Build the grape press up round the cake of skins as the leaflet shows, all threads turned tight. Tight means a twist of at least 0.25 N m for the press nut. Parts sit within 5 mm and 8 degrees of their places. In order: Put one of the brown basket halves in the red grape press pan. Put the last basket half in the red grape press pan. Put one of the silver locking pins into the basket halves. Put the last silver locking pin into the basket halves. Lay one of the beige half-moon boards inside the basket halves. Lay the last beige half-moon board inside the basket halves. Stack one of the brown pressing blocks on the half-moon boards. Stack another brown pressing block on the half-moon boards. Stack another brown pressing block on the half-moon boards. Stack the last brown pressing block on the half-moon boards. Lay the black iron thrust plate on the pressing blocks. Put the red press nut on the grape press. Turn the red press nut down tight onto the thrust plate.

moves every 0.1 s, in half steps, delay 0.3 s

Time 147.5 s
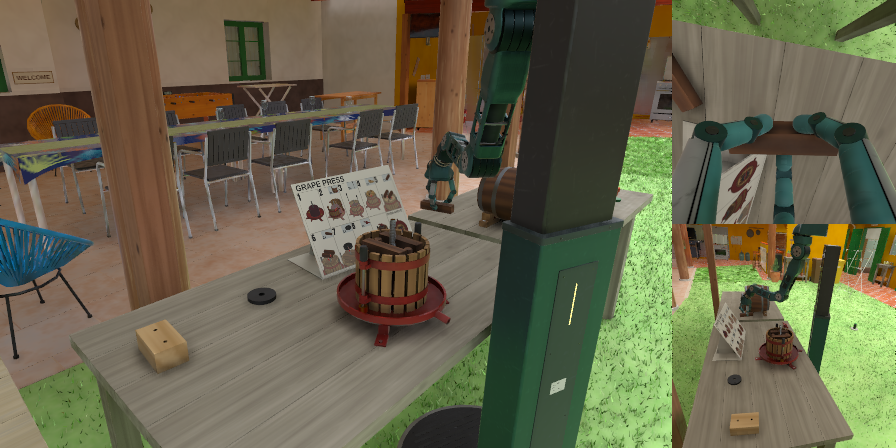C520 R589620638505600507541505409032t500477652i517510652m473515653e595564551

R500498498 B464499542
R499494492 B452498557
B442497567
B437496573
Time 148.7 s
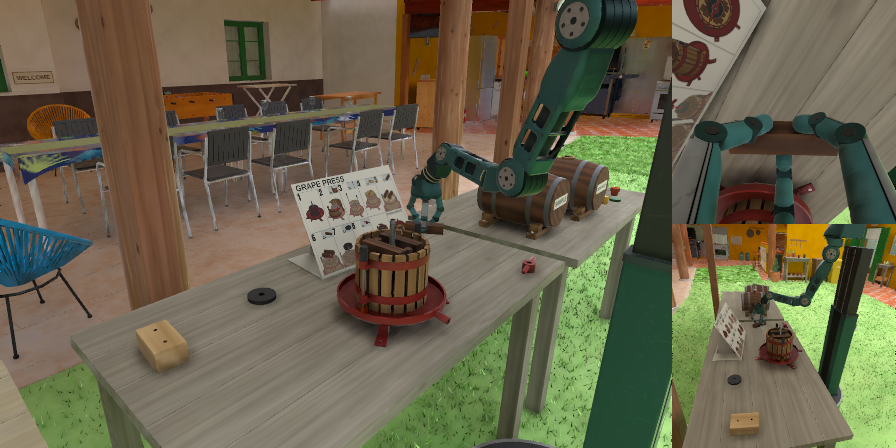C520 R566620582502600509573505432032t500477652i517510652m473515653e603564506

hold
hold
hold
hold
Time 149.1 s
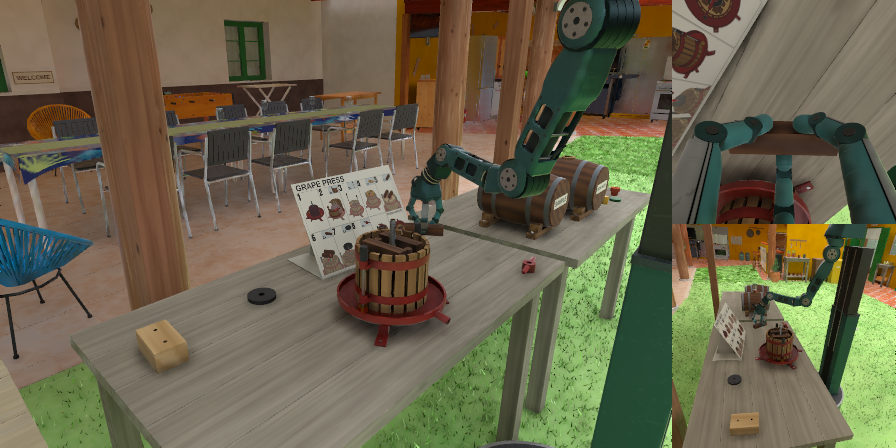C520 R566621582502600509573504432032t500477652i517510652m473515653e605564504

hold
hold
R498482498
R498460490500496500500
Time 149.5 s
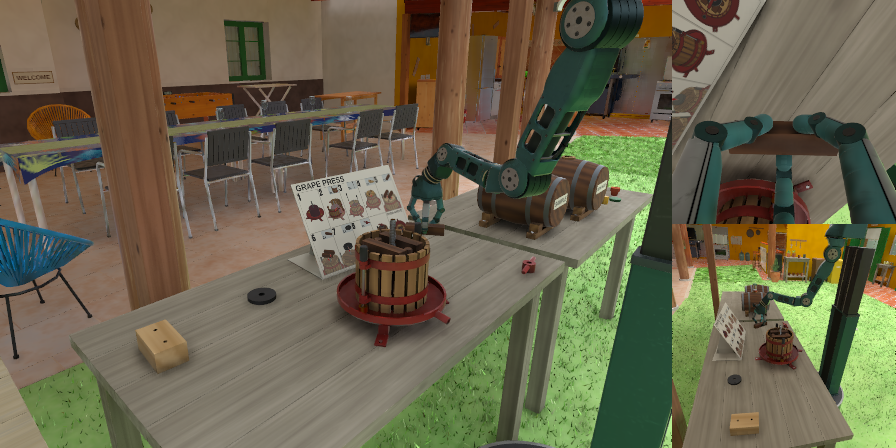C520 R566620581502600509573505432032t500477652i517510652m473515653e605564504

R492436475500490500500
R485424458498484500500
R474420439498476500500
R468426424498470498500
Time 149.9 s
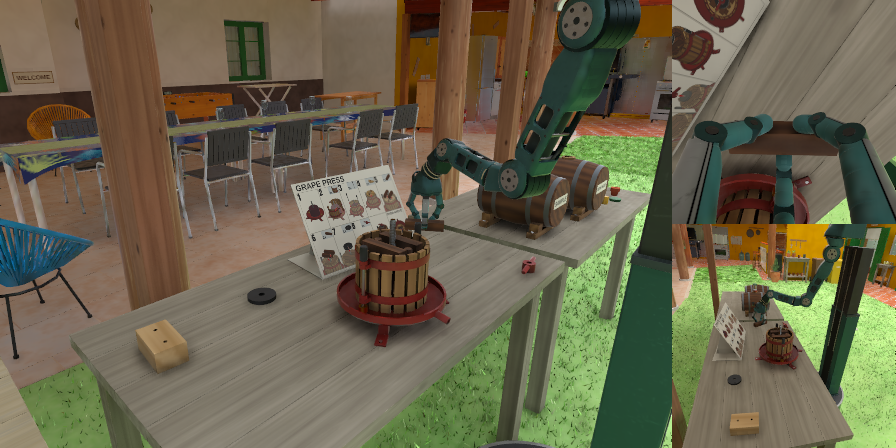C520 R566615580502600509575505433032t500477652i517510652m473515653e605564504

R462434413498466498500
R459440407496464499500
R458446403496462499500
R458448401498462500500
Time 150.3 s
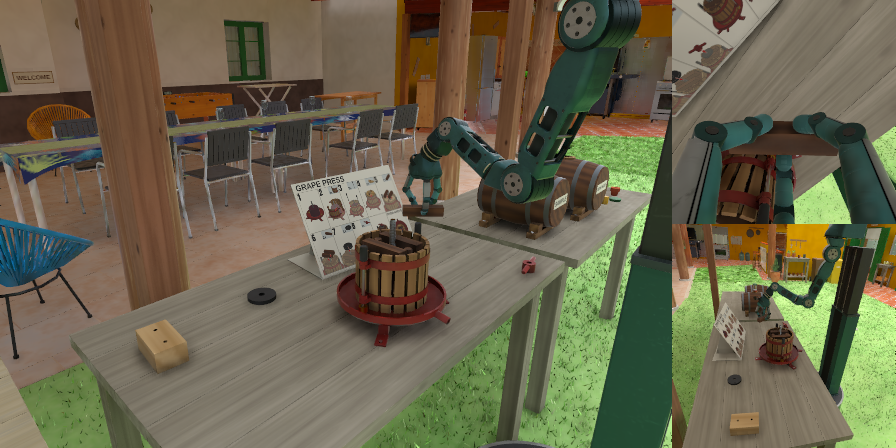C520 R560599568500600509585504447032t500478652i517510652m473515653e605566499

R458450401498460500500
R456450402498460500500
R456452402498460498500
R456452400498462500500
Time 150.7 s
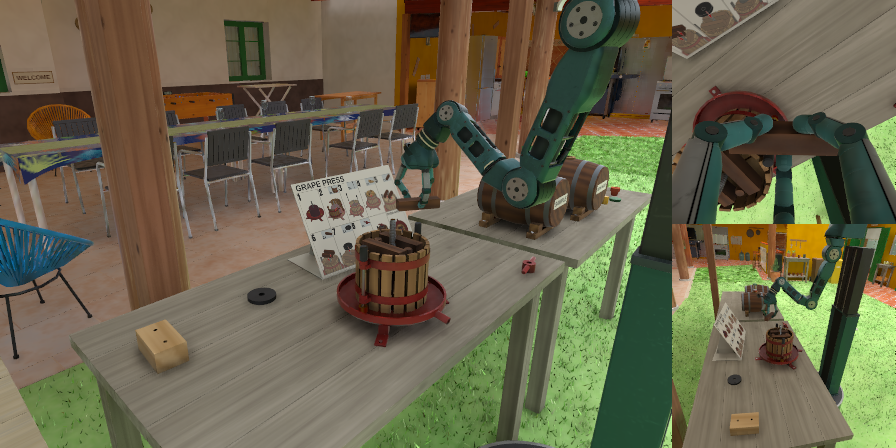C520 R553590551499600508595504468032t500478652i517510652m473515653e604567494

R456458400498460500500
R456468402498460500500
R461496409498464500500
R468524424498470500500
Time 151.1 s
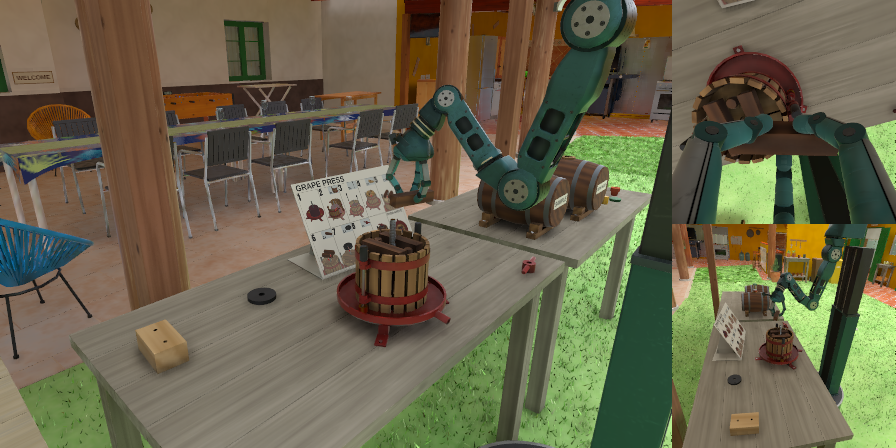C520 R543579528496600508600504498032t500478652i517510652m473515653e600567492

R477552447498480500500
R487564470498488500500
R496562486498494500500
R497546494
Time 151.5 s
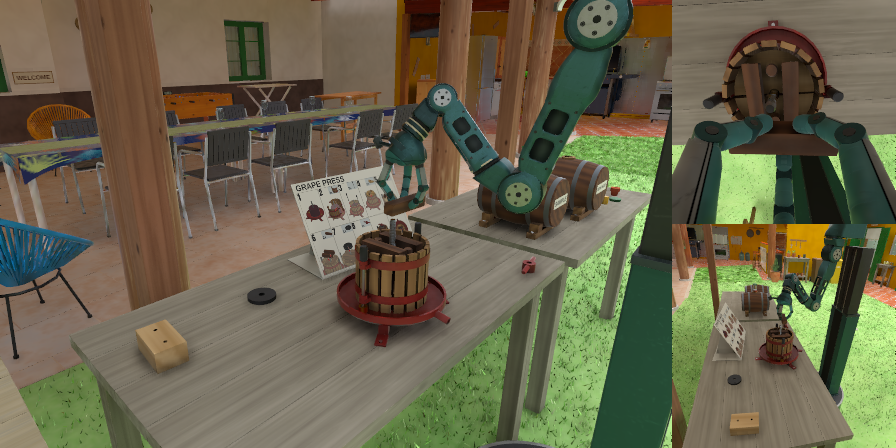C520 R536578512495600507598503520032t500478652i517510652m473515653e598567488

R498524498
R500508500
hold
hold
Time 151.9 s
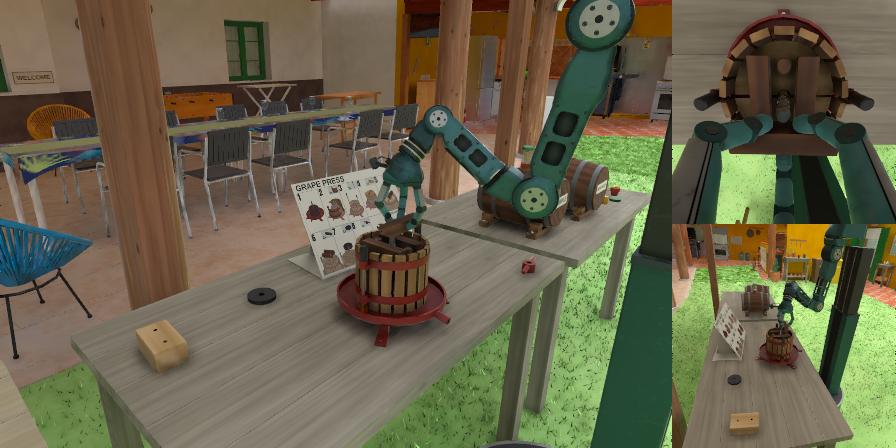C520 R534591508495600505597503525032t500478652i517510652m473515653e603568483

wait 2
R498508502497496496500
R496518503495494493500
R496528503495494493500
R498534500
R500530500
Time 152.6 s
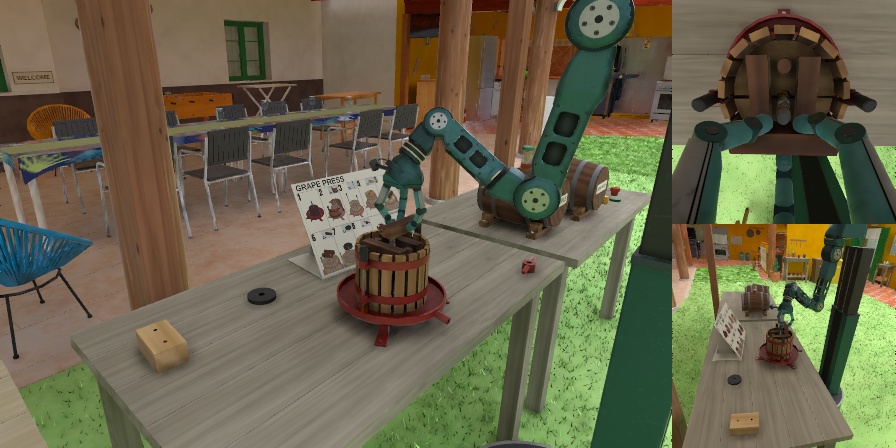C520 R535591508495600505596503526032t500478652i517510652m473515653e604569483

R500520500
R500508500
hold
hold
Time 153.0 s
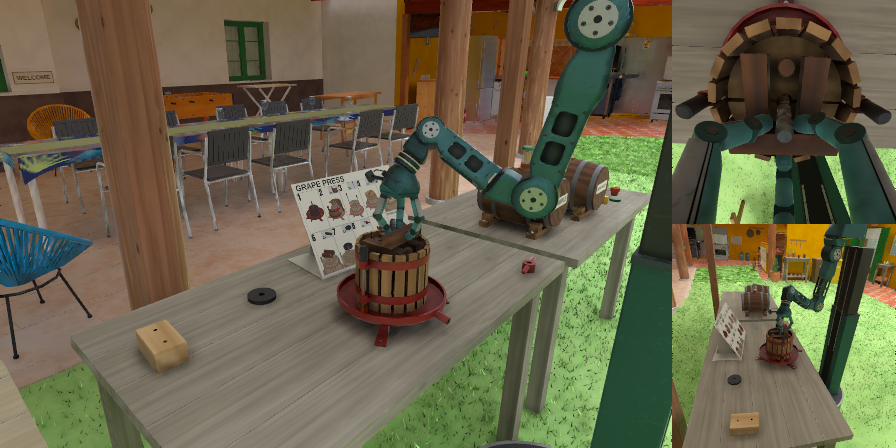C520 R534598508499600502596500529032t500478652i517510652m473515653e604569483

hold
R500500500
hold
Rt500499500i500500499m505497498
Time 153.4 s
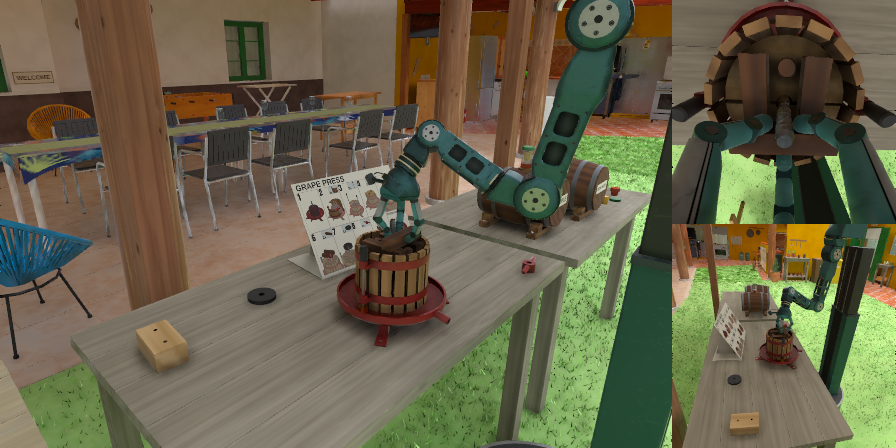C520 R534599508499600502596501529032t500478652i517510652m473515653e604569483

R500500500t500494500i506504500m501499499
Rt500491501i510506501m499501500
Rt500492501i510506501
Rm498501500
Ri502501500
hold
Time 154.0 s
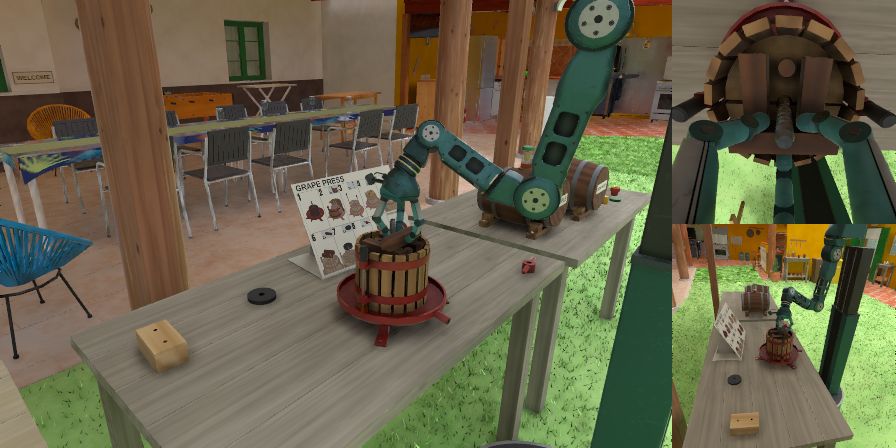C520 R534599508499600502596501529040t500472652i523513652m473515652e604569483

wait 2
R500490500
R500478500
R500464500
R499454504
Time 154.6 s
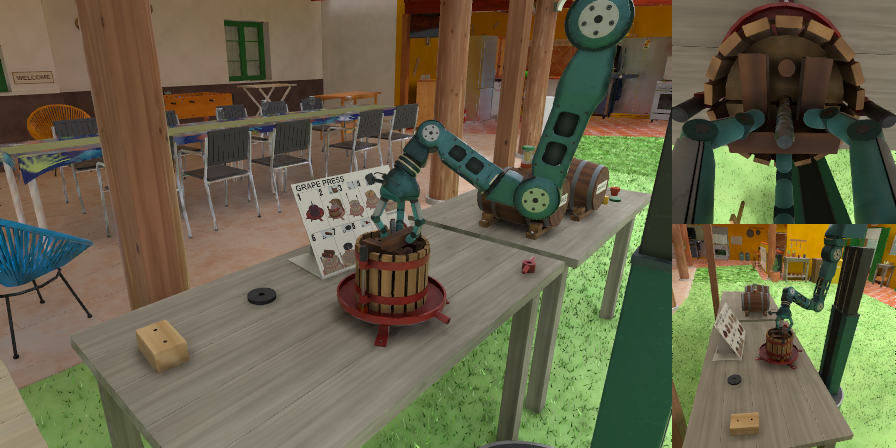C520 R534599508499600502596501529049t500468653i528516652m472516652e604569483

R498440523498500500500
R495428545498502500500t500497500i502501500m498501500
R491430574498504500500i503502500
R488442593498506500500m498501500
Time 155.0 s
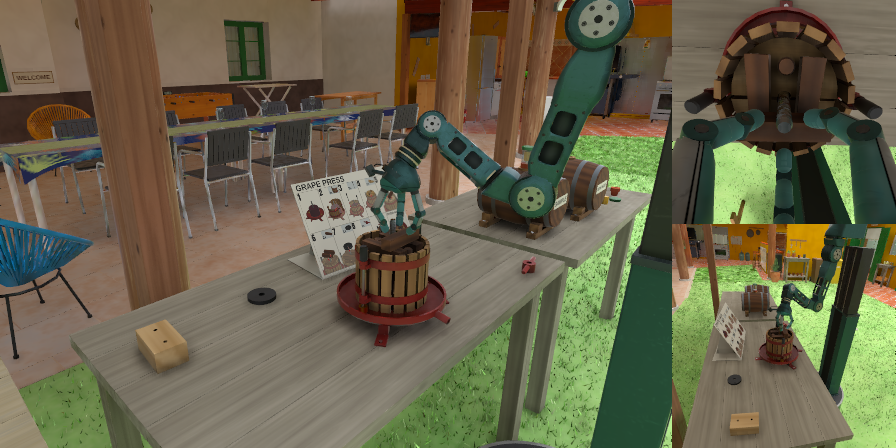C520 R534592509498600502596501529049t500468653i528516652m471516652e602568484

R488454603498506502500t500499500
R489456607
R489458607500504502500
R489458607500506502500
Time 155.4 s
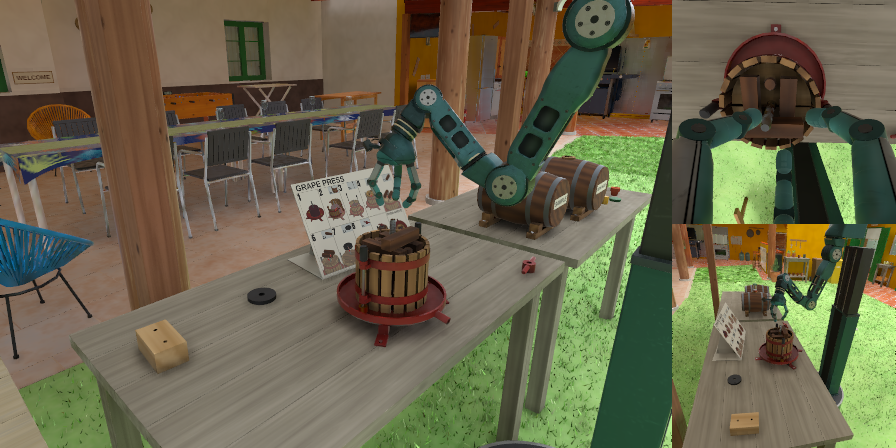C520 R532579522497600501596502526054t500465653i531518653m470517653e591564495

R488458605500506502500
R489458607500506502500
R489458607501506504500
R489458607501506504500
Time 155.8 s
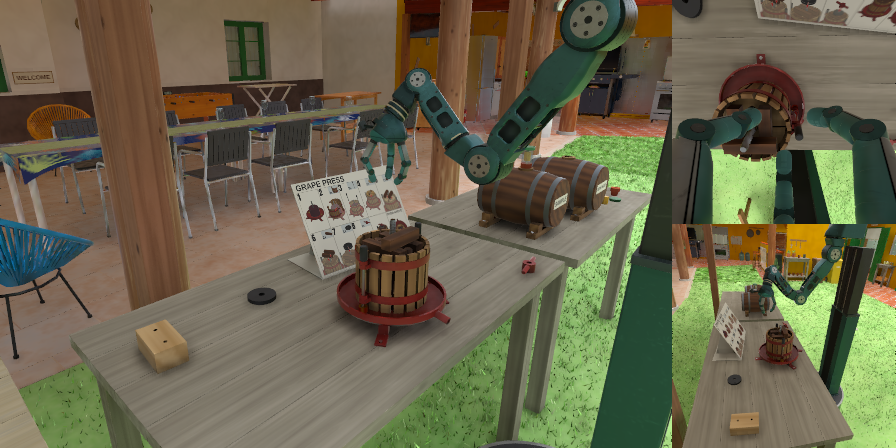C520 R530570544496600500597504523055t500464653i531518653m469518653e584555511

R488458605501504504500
R486458605500504502500
R487458607500506502500
R488460605501506504500
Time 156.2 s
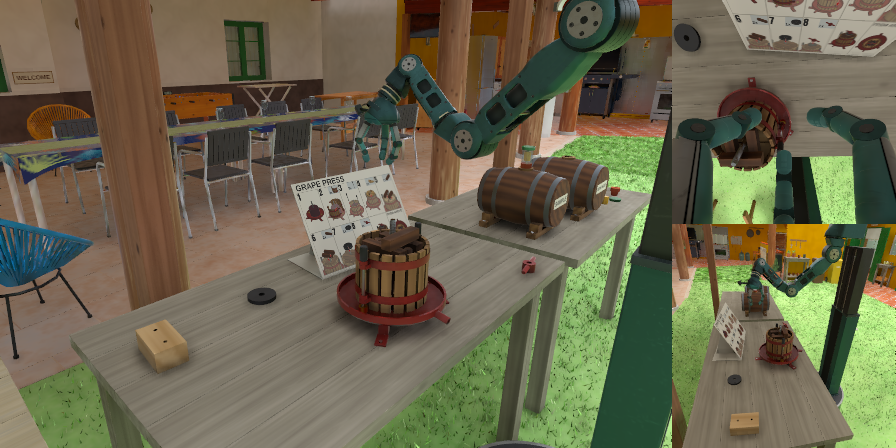C520 R527562566494600500598506519055t500464653i531518653m469518653e580543526

R489462599501506504500
R489466587
R492474566500504502500
R494482541
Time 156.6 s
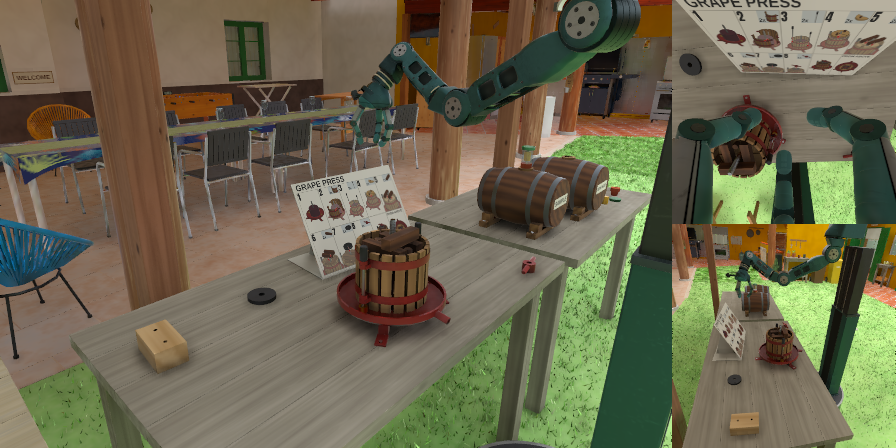C520 R525553587493600499599507516055t500464653i531518653m469518653e578525540

R497492521
hold
hold
R498500500
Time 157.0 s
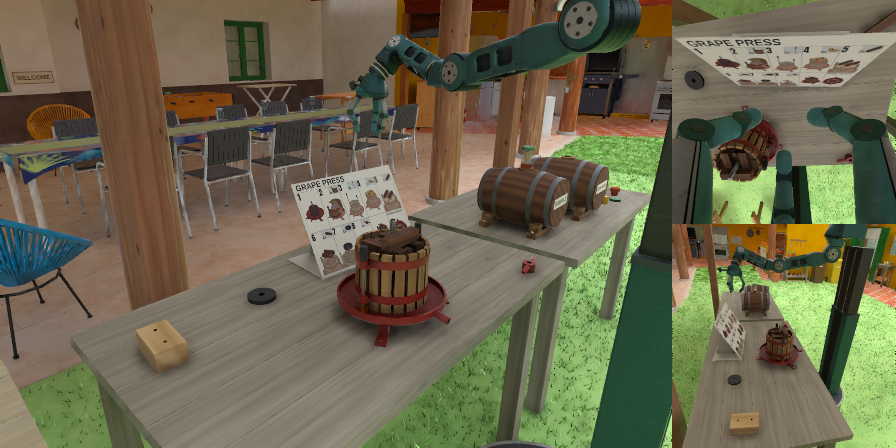C520 R523548601492600498599508513055t500464653i531518653m469518653e577506548

hold
hold
B501500499
B507500492
B520500478
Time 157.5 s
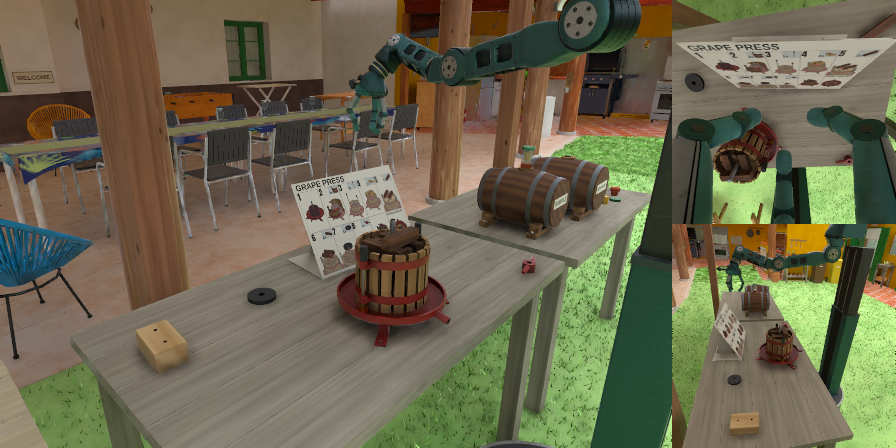C520 R523548602492600499599509513055t500464653i531518653m469518653e577504549

R501502506 B535499464
B548498454
B557498444
B563497437
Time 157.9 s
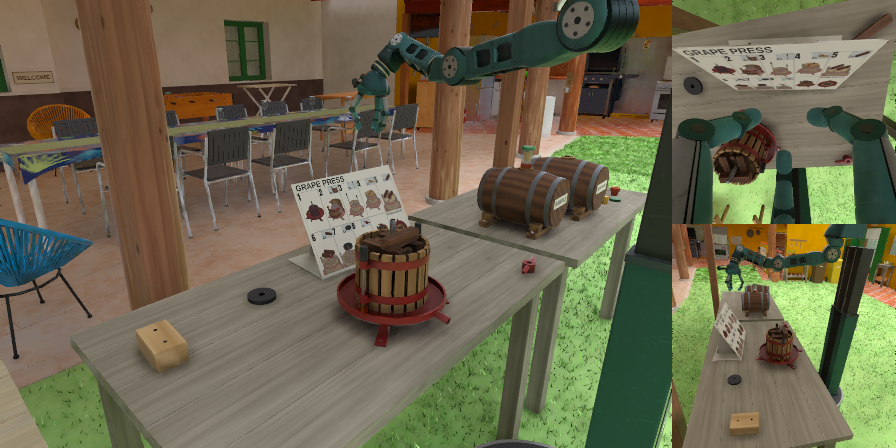C520 R525547605491600499599509511055t500464653i531518653m469518653e578504553

R501502504 B564497434
B560497436
B553498443
B543499452
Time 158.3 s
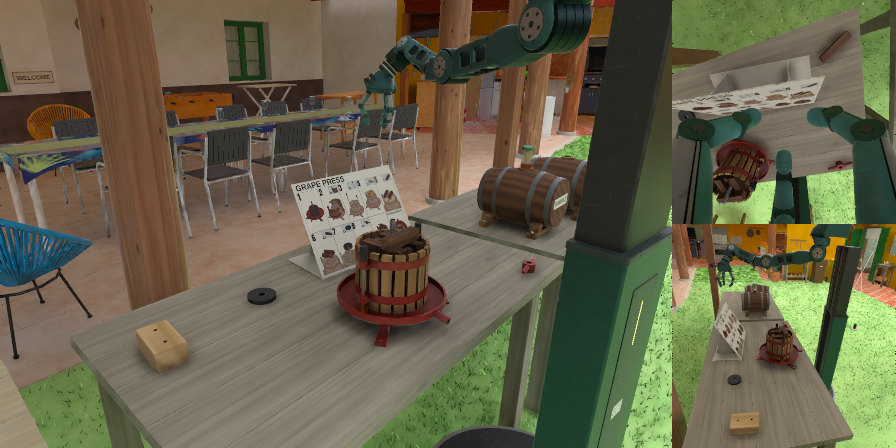C520 R536548640492600501599508494055t500464653i531518653m469518653e578504577

R501496494 B531499466
B516500482
R496494490
hold
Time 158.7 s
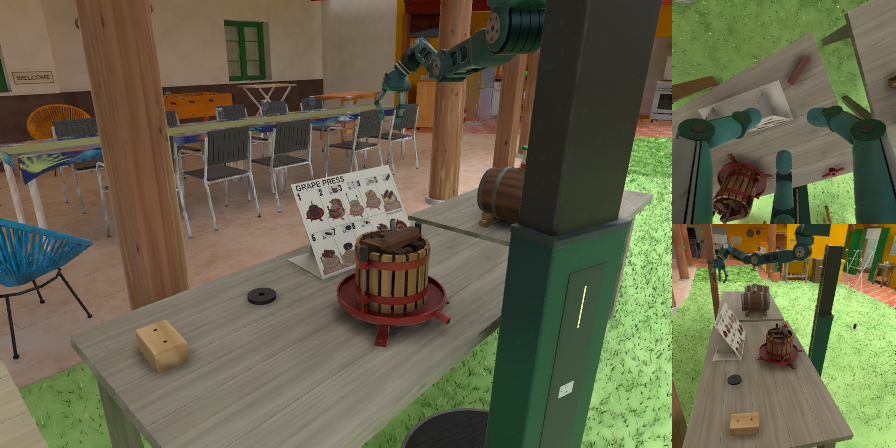C520 R552548671492600502597509477055t500464653i531518653m469518653e583504601

hold
hold
hold
hold
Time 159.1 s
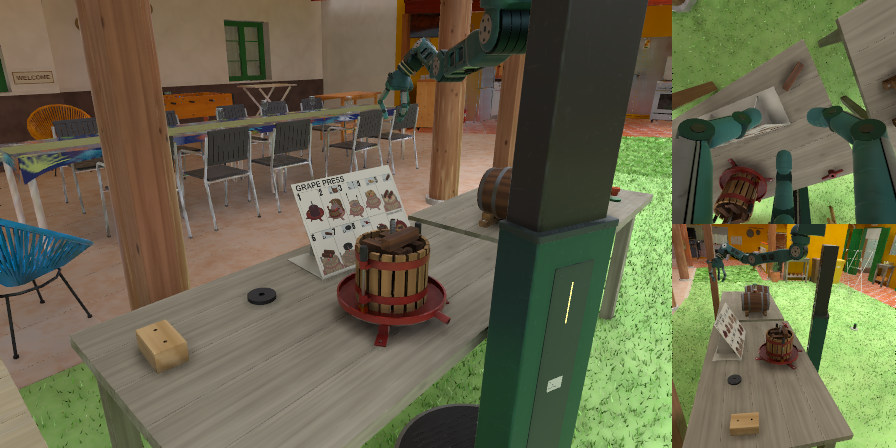C520 R554548675492600502596509475055t500464653i531518653m469518653e584504605

hold
hold
hold
hold
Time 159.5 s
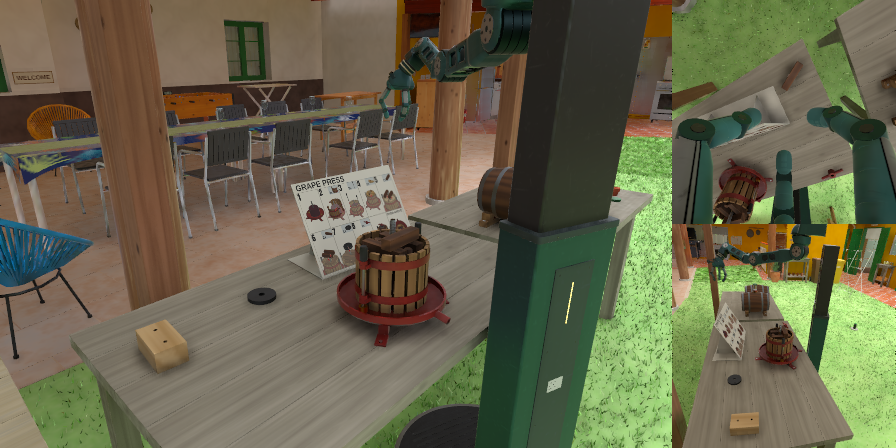C520 R555548675492600502596509474055t500464653i531518653m469518653e585504605

hold
R500506502
R500514502e500512500
R500520500e500520500
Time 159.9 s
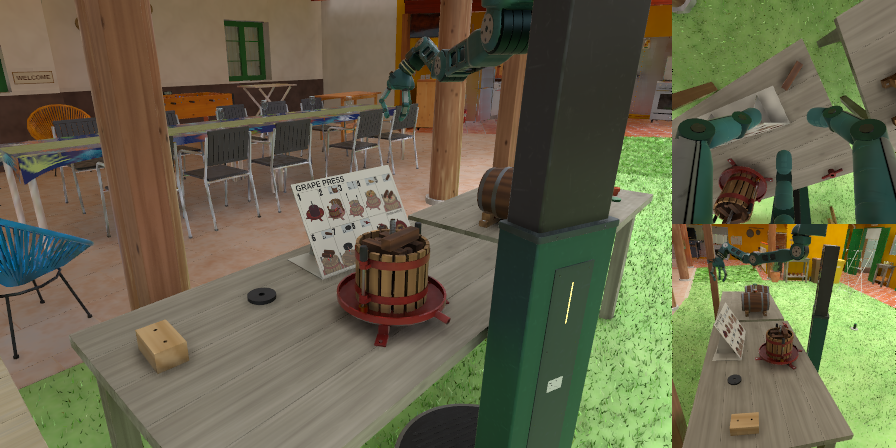C520 R556547675492600502596509474055t500464653i531518653m469518653e585504605

R500526498e500528500
R500530498e500534500
R500542500e500540500
R500548500e500544500
